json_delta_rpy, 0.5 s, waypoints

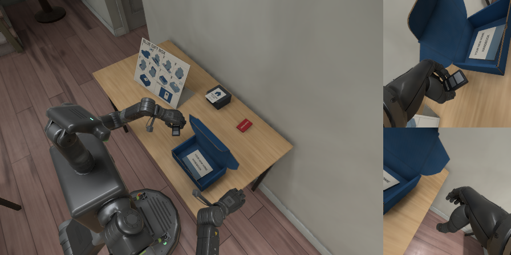R 423 -304 123, 21 3 -98, 97 11 21, 73, tips 15 3 124, 21 91 125, 4 91 125, -12 91 121, -27 92 108. L 435 159 130, 20 10 -97, -78 62 -10, 37, tips 15 -17 124, 21 -69 125, 4 -68 125, -13 -62 122, -28 -66 110. Base. Camera 146 -445 1091, 30 48 -83, 83 -55 -1

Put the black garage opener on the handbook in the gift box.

{"right": {"position": {"x": 0.2, "y": 0.0, "z": -0.1}, "thumb": {"thumb_x": -0.1, "thumb_y": 0.6, "thumb_z": -0.1}, "index": {"index_x": 0.0, "index_y": 0.2, "index_z": 0.0}, "middle": {"middle_x": 0.0, "middle_y": 0.2, "middle_z": 0.0}, "ring": {"ring_x": 0.1, "ring_y": -0.9, "ring_z": 0.2}, "little": {"little_x": 0.0, "little_y": -0.3, "little_z": 0.3}}, "left": {"position": {"x": -25.3, "y": -79.3, "z": -4.2}, "rotation": {"roll": 4.4, "pitch": 0.3, "yaw": -31.0}, "grip": 0.23, "thumb": {"thumb_x": 0.9, "thumb_y": -19.6, "thumb_z": -3.9}, "index": {"index_x": -0.5, "index_y": 12.0, "index_z": -3.0}, "middle": {"middle_x": 0.2, "middle_y": 5.8, "middle_z": -1.9}, "ring": {"ring_x": -0.1, "ring_y": 1.4, "ring_z": -0.2}, "little": {"little_x": 0.1, "little_y": 0.2, "little_z": 0.0}}, "base": {"forward": -0.1, "left": -0.1, "turn_left": 0.0}}
